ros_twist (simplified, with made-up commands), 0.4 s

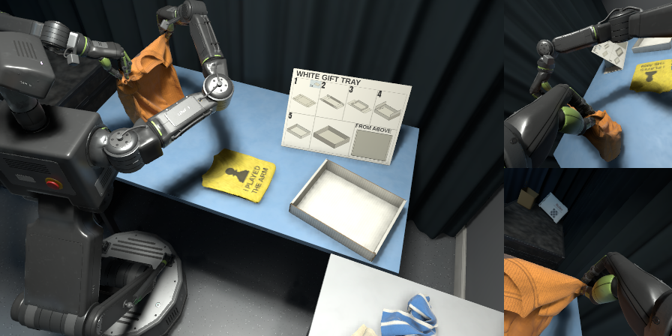R 610 -128 1137, 20 31 -93, 50 78 37, 1, tips 14 36 125, 22 53 126, 1 53 127, -13 47 122, -27 49 110. L 340 -87 1142, 13 -17 -98, -58 79 -21, 0, tips 14 -38 125, 21 -52 126, 4 -53 126, -13 -48 122, -27 -49 109. Base. Camera -549 -674 1892, 62 11 -78, 20 -98 1

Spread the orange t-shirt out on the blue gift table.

right_twist: {linear: {x: -0.011, y: -0.085, z: 0.139}, angular: {x: 0.15, y: -0.09, z: -0.09}}
right_gripper: {position: 0.000}
right_thumb: {thumb_x: 0.000, thumb_y: 0.000, thumb_z: 0.000}
right_index: {index_x: 0.000, index_y: 0.000, index_z: 0.000}
right_middle: {middle_x: 0.000, middle_y: 0.000, middle_z: 0.000}
right_ring: {ring_x: 0.000, ring_y: 0.000, ring_z: 0.000}
right_little: {little_x: 0.000, little_y: 0.000, little_z: 0.000}
left_twist: {linear: {x: -0.010, y: -0.082, z: 0.139}, angular: {x: -0.13, y: -0.09, z: -0.10}}
left_gripper: {position: 0.000}
left_thumb: {thumb_x: 0.000, thumb_y: 0.000, thumb_z: 0.000}
left_index: {index_x: 0.000, index_y: 0.000, index_z: 0.000}
left_middle: {middle_x: 0.000, middle_y: 0.000, middle_z: 0.000}
left_ring: {ring_x: 0.000, ring_y: 0.000, ring_z: 0.000}
left_little: {little_x: 0.000, little_y: 0.000, little_z: 0.000}
cmd_vel: {linear: {x: 0.000, y: 0.000}, angular: {z: 0.000}}
